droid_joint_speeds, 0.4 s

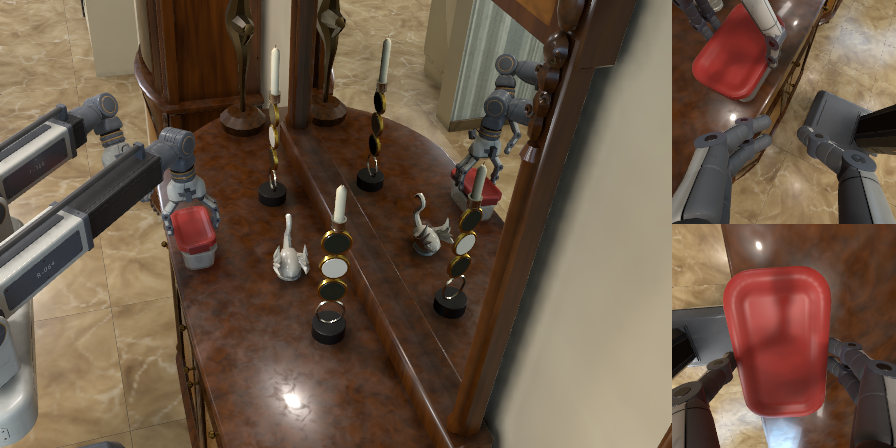R joints -44 91 224 -7 -90 45, 535 264 84, 10 -7 -99, 99 -1 10, 93, tips 0 -58 145, 12 52 147, -12 52 147. L joints 47 90 29 32 -104 -19, 409 369 113, 21 -53 -82, -92 -39 2, 28, tips 0 23 146, 12 -22 147, -12 -21 146. Torso joints 685. Camera 317 -1213 1309, 29 72 -63, 94 -32 7

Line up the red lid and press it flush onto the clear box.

[0.03, -0.01, -0.006, 0.00, 0.01, -0.03, 0.38, 0.000, 0.000, 0.000, 0.000, 0.000, 0.000, 0.000, 0.000, 0.000, 0.00, 0.00, 0.000, 0.00, 0.00, 0.00, 0.78, 0.000, 0.000, 0.000, 0.000, 0.000, 0.000, 0.000, 0.000, 0.000, 0.000]
